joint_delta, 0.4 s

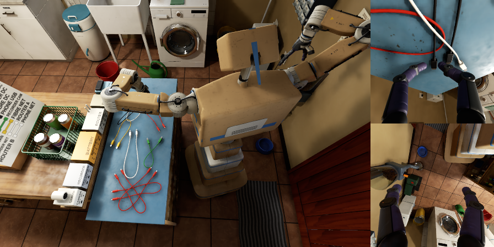R joints 11 131 6 130 -73 42 45, 227 -439 253, 0 0 -100, 0 100 0, 126, tips 0 -74 146, 0 74 147. L joints 107 75 -122 107 -57 5 -28, 361 416 31, 19 -23 -95, 86 51 4, 23, tips 0 20 146, 0 -19 147. Torso joints 555. Base. Camera -453 344 1077, 47 -9 -88, -24 -97 -3

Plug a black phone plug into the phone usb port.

L469477494470523517501501t500500500i500500500 B500500500
